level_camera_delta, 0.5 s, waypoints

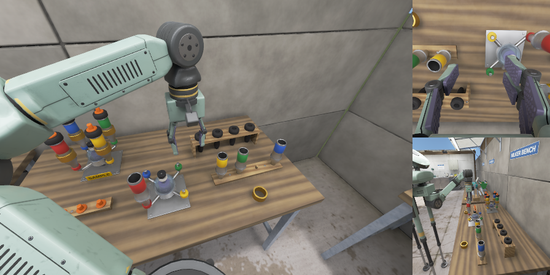R -51 302 335, -1 100 0, -96 -1 -30, 66. Base. Head -17 40. Camera 598, 0 64 77, 100 0 0

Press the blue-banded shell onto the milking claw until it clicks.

R677544579501500499500 B500500500
